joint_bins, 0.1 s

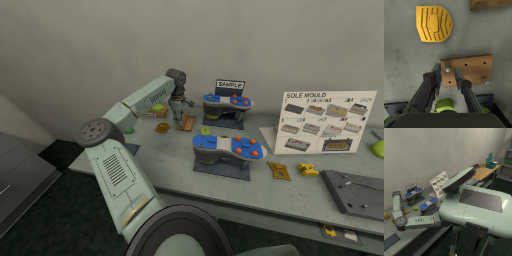R joints -38 93 82 88 87 98 69, 787 -62 865, 0 0 -100, 87 -50 0, 30. Torso joints 618. Base. Head -12 45. Camera 236 -17 1350, 69 -15 -71, -21 -98 0

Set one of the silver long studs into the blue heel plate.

127 125 130 129 131 126 128 64 130 128 128 128 128 128
